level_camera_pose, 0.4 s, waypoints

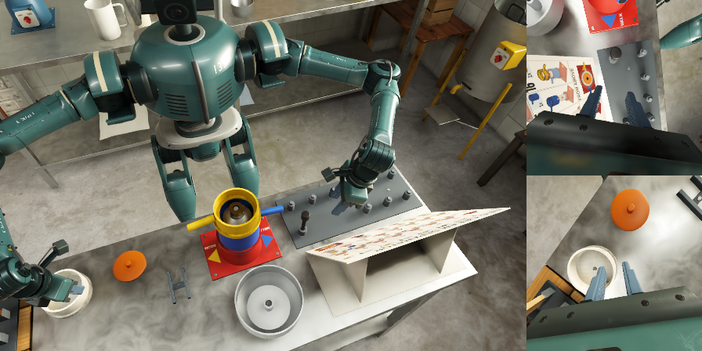R -463 831 283, 8 96 25, 96 -1 -28, 29. L 200 767 490, -25 97 3, 8 -1 100, 42. Base. Camera 926, 0 80 60, 100 -1 0
R384708321508596525596499472029 L550692372475597503508499600042 B500500500

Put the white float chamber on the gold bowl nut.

R383712320508597524596500472029
